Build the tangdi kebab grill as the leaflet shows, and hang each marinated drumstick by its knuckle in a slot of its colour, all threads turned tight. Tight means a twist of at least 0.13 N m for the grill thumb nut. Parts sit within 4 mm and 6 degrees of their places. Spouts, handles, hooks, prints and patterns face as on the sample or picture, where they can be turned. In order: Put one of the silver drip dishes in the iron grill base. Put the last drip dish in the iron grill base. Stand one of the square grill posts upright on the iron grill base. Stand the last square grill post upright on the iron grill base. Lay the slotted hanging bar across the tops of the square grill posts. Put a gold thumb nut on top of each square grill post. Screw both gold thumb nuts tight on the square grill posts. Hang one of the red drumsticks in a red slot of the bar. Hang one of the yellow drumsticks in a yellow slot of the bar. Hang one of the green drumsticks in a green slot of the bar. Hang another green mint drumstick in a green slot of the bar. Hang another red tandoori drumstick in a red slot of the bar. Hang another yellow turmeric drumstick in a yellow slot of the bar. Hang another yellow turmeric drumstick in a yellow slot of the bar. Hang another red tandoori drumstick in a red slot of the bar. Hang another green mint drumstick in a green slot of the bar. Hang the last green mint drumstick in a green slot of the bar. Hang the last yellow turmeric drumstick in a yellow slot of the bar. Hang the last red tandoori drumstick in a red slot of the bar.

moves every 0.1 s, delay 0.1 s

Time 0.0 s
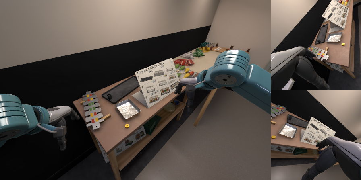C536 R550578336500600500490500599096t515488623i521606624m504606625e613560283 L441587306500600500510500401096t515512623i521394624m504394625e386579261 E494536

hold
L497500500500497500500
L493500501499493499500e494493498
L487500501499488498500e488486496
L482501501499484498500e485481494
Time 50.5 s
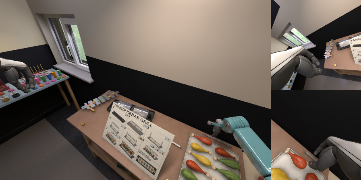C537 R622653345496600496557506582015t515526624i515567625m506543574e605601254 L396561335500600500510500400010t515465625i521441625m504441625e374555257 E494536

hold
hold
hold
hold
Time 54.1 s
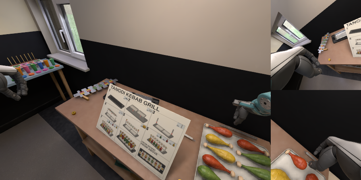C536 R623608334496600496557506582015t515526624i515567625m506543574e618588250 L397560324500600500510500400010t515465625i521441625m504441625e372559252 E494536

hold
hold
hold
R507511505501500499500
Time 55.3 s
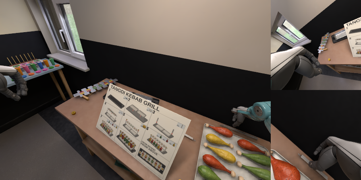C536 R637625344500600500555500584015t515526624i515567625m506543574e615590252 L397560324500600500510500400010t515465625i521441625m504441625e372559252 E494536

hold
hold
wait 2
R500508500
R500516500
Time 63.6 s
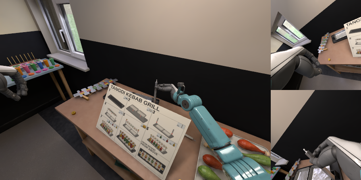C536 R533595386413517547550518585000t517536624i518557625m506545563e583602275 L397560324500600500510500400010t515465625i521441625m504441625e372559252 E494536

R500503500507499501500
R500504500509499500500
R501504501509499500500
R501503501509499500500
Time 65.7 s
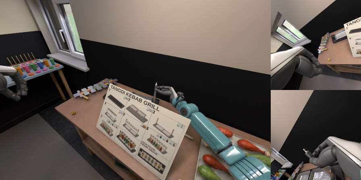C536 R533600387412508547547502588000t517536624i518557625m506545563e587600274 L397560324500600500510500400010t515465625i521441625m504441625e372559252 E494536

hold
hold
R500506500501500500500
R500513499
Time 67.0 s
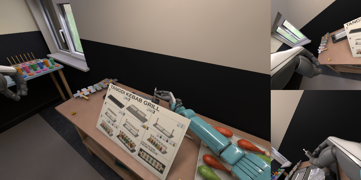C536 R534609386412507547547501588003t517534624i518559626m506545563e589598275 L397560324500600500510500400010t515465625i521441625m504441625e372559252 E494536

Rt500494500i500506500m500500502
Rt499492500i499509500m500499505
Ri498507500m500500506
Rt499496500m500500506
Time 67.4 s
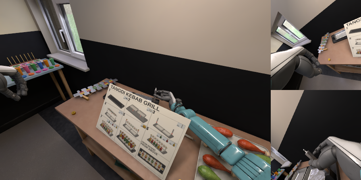C536 R534609386412507547547501588014t516527624i517567626m506544567e589598275 L397560324500600500510500400010t515465625i521441625m504441625e372559252 E494536

Rt499498500m500500506
Rm500499504
R501499500m500499503
R507496496
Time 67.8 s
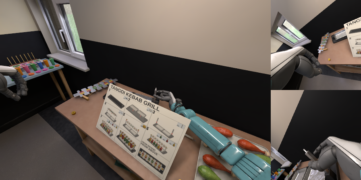C536 R534609386412507547547501588016t516525624i516568626m506543573e589598275 L397560324500600500510500400010t515465625i521441625m504441625e372559252 E494536

R515491492m500500501
R520482489
R521475489i499501499
R515475492
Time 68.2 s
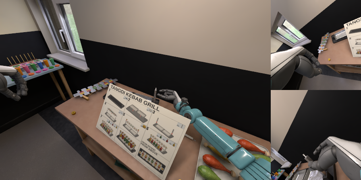C536 R541602382412507547547501588016t516525624i516568626m506543574e595599270 L397560324500600500510500400010t515465625i521441625m504441625e372559252 E494536

R509480495i499500500
R504488498
hold
hold
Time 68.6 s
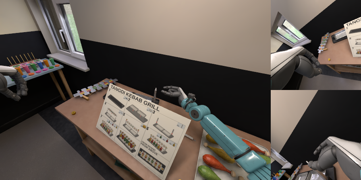C536 R543596381412507547547501588016t516525624i515569626m506543574e597598269 L397560324500600500510500400010t515465625i521441625m504441625e372559252 E494536

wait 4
Rt499499500i500502500m500500501
Rt499491502i501511502m499501512
Rt499478502i501521502m498510532
Rt500470500i505530499m497539547
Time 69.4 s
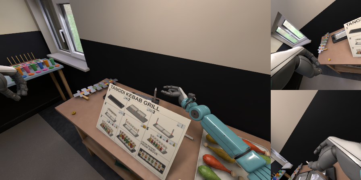C536 R543596381412507547547501588030t515516626i516580628m506544587e597598269 L397560324500600500510500400010t515465625i521441625m504441625e372559252 E494536

Rt501472497i503526496m498560538
Ri505516496m500545520
Ri503507498m501527502
Rm501512499
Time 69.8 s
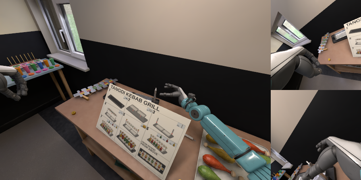C536 R543596381412507547547501588096t516489623i521605624m504598626e597598269 L397560324500600500510500400010t515465625i521441625m504441625e372559252 E494536

hold
hold
hold
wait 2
R499494489500497496500t499504501i500497501m500498500
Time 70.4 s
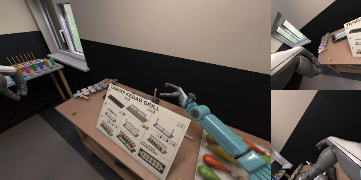C536 R543596381412507547547501588096t516488623i521606624m504606625e597598269 L397560324500600500510500400010t515465625i521441625m504441625e372559252 E494536

R499488478499494492500t499511501i500489501m500493500e521491490
R499483470499491489500t500516501i500484501m500487500e533480489
R499482467500488488500t500514500i500487500m500487500e540468491
R498486469502486487500t500512500i500488500m500487500e542456496
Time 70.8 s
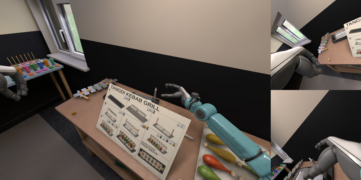C536 R543592372410518539539497592079t515501624i521592625m505597625e608591265 L397560324500600500510500400010t515465625i521441625m504441625e372559252 E494536

R498491474504485488500t500512500i500487500m500488500e539446503
R500496483505487491500t500514500i500487500m500488500e530446509
R505500493504492493500t500513500i500488500m500488500e516466506
R505501497504494495500t500510500i500489500m500488500e504494499
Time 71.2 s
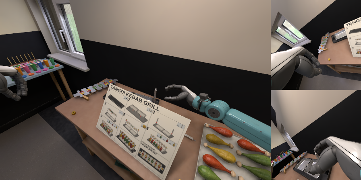C536 R543589362408531523520487597049t515516624i521578625m505582625e620573266 L397560324500600500510500400010t515465625i521441625m504441625e372559252 E494536

R501500495505493496500t500508500i500495500m500488500
R501501494506490494500t500502500i500495500m499495500
R503502494508487492500t500503500m499495500
R503503493509485492500m499500500
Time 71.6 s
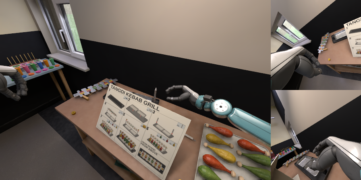C536 R544590359409538513504477597030t515524624i521569625m504570625e617580264 L397560324500600500510500400010t515465625i521441625m504441625e372559252 E494536

R503504492510485491500t500499500
R503504492510486491500t500503500i500498500m500499500
R503504492510485491500t501509498i500494499m501496499
R503503492510485491500t500501500i499500500m501500500
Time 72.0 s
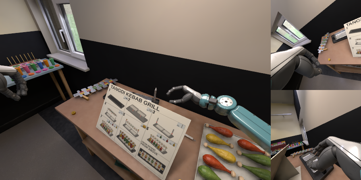C536 R545592356412547502484466593028t515525624i521567625m504569625e613585266 L397560324500600500510500400010t515465625i521441625m504441625e372559252 E494536

R502503492509485491500i500502500m501500500
R502503493509486490500m500501501
R502504493509485490500
R502504492509485491500
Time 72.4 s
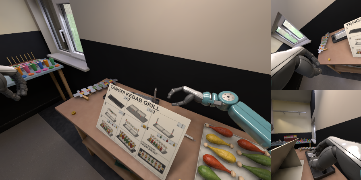C536 R547594352420559491460458581027t515526624i521567625m504568625e611584270 L397560324500600500510500400010t515465625i521441625m504441625e372559252 E494536

R502503492509485491500
R502503492510485491500
R502503491510485491500
R502504491509486491500
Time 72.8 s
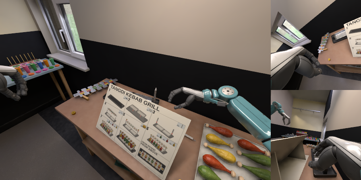C536 R548595348431571484438454563027t515526624i521568625m504568626e609582274 L397560324500600500510500400010t515465625i521441625m504441625e372559252 E494536

R502503492509486491500
R502503491509485491500
R502503491509485491500
R502503494507490493500
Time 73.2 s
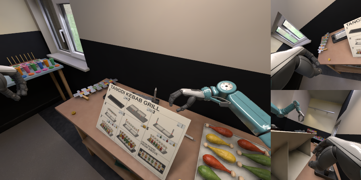C536 R549598344447583481419457540027t515526624i521568625m504568626e608580278 L397560324500600500510500400010t515465625i521441625m504441625e372559252 E494536

hold
R500500499500499499500
hold
hold
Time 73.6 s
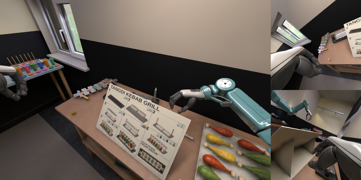C536 R550598343450585481416458535027t515526624i521568625m504568626e608579278 L397560324500600500510500400010t515465625i521441625m504441625e372559252 E494536

R501502497504494497500
R501503493508488493500
R501504491509485491500
R502504490509485491500
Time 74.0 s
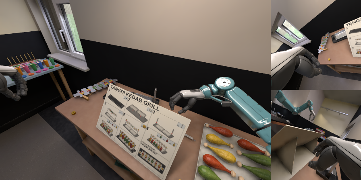C536 R550599341458589482410462523027t515526624i521568625m504568626e607578280 L397560324500600500510500400010t515465625i521441625m504441625e372559252 E494536

R503505490509485491500
R504507491509484492500
R506510492508483492500
R508512493507483493500
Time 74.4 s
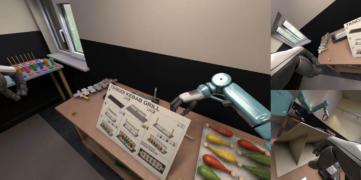C536 R553603337474596487404473494027t515526624i521568625m504568626e606576282 L397560324500600500510500400010t515465625i521441625m504441625e372559252 E494536

R510515494506483494500
R511516495506482496500
R513518495505481496500
R513519495504481496500
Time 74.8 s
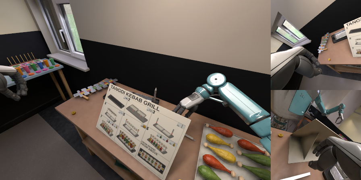C536 R558609335484598490407482467027t515526624i521568625m504568626e604576284 L397560324500600500510500400010t515465625i521441625m504441625e372559252 E494536

R513520495504482495500
R513519496505482495500e497496505
R513519495505481496500e500492504
R514519495505481496500e500493504
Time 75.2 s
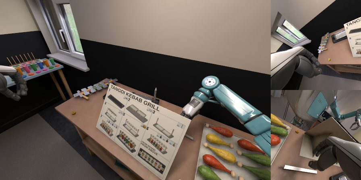C536 R563617334491599493417489446027t515526624i521568625m504568626e602575286 L397560324500600500510500400010t515465625i521441625m504441625e372559252 E494536

R514519495504482496500e499497503
R513518495504483496500e500497502
R510515497504486497500e501496501
R507510497503489497500e501496501
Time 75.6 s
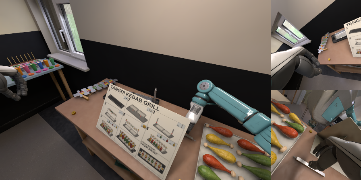C536 R569625332498600498433497426027t515526624i521568625m504568626e603573287 L397560324500600500510500400010t515465625i521441625m504441625e372559251 E494536

R504506498
hold
R500500501500500500500
R500500500
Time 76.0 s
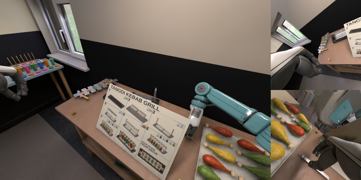C536 R570627331500600500439500421027t515526624i521568625m504568626e603573287 L397560324500600500510500400010t515465625i521441625m504441625e372559252 E494536

hold
hold
hold
R499511500
R498521500
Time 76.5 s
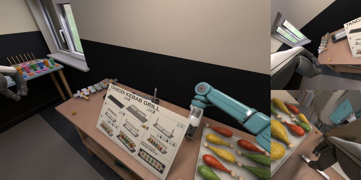C536 R570628331500600500439500421027t515526624i521568625m504568626e602573287 L397560324500600500510500400010t515465625i521441625m504441625e372559252 E494536

R498526500
R499523500
R499514500
R500505500501500500500
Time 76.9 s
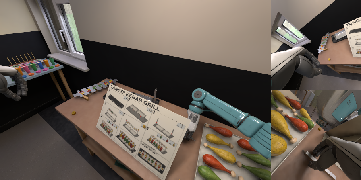C536 R569637331500600500439500421027t515526624i521568625m504568626e599577287 L397560324500600500510500400010t515465625i521441625m504441625e372559252 E494536

hold
Rt500504500i500498500m500497500
R500500500t500506500i500496500m500494500
Ri500496500
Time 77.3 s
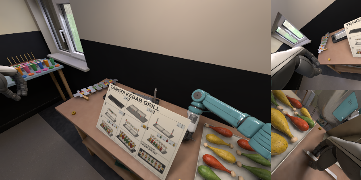C536 R569637331500600501439500421023t515528625i521566625m504566626e600577287 L397560324500600500510500400010t515465625i521441625m504441625e372559252 E494536

Rt500505500i500496500m500494500
Rt500505500i500496500m500494500
Ri500496500m500494500
Rt500505500i500496500m500494500
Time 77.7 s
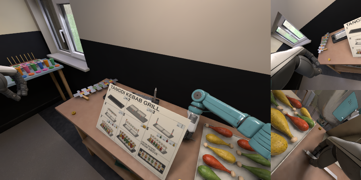C536 R569637331500600501439500421012t515533625i521561625m504559626e600577287 L397560324500600500510500400010t515465625i521441625m504441625e372559252 E494536

Rt500500499i500495500m500499499
Ri500495500
Rt500500499i500495500
Rt501509498i500498499m500496499
